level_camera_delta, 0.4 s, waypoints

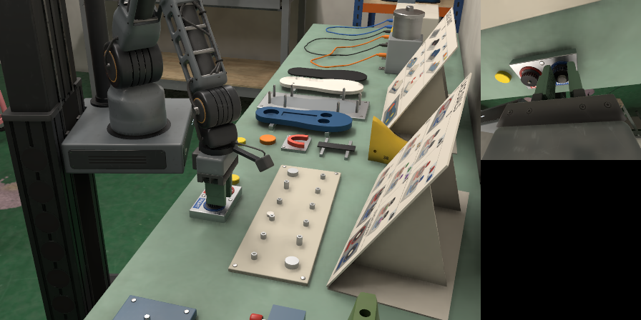R -46 572 954, 1 100 0, -29 0 -96, 24. Base. Camera 1469, 0 46 89, 100 1 0

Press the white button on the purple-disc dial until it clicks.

R493491502500500500476 B500500500
